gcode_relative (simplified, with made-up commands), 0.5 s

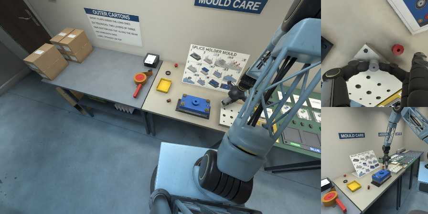R 578 -225 11, 3 -3 -100, 51 -86 4, 22, tips 0 -25 157, 30 112 168, 0 20 159, -30 116 164. Base. Camera 8 213 788, 51 7 -86, 14 -99 0

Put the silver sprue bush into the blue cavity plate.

G91 G1 X-6.3 Y24.1 Z57.9 A0.0 B-0.1 C5.0 S7.1
M100 (index) 0.0 -2.6 1.9
M100 (ring) 0.0 -12.2 7.5
